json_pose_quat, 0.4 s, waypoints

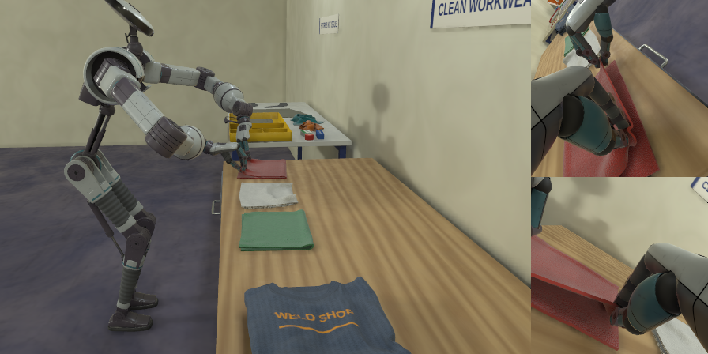R 594 -146 850, 54 -4 -84, 84 -8 54, 0, tips 21 46 154, 26 64 155, 6 60 154. L 620 67 845, 19 -3 -98, 10 100 -2, 0, tips 20 -49 154, 30 -69 155, 6 -66 155. Base. Camera 544 -2194 1417, 7 95 -29, 100 -8 0
{"right": {"position": [0.594, -0.146, 0.850], "rotation": [0.203, 0.709, 0.647, 0.194], "gripper": 0.000, "thumb": [0.021, 0.046, 0.154], "index": [0.026, 0.064, 0.155], "middle": [0.006, 0.060, 0.154]}, "left": {"position": [0.620, 0.067, 0.845], "rotation": [0.097, 0.047, 0.994, -0.013], "gripper": 0.000, "thumb": [0.020, -0.049, 0.154], "index": [0.030, -0.069, 0.155], "middle": [0.006, -0.066, 0.155]}, "base": [0.000, 0.000, 0.000]}

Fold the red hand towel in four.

{"right": {"position": [0.587, -0.145, 0.844], "rotation": [0.201, 0.710, 0.648, 0.190], "thumb": [0.024, 0.076, 0.143], "index": [0.029, 0.043, 0.147], "middle": [0.007, 0.052, 0.150]}, "left": {"position": [0.613, 0.067, 0.840], "thumb": [0.025, -0.078, 0.142], "index": [0.029, -0.052, 0.147], "middle": [0.007, -0.055, 0.150]}}
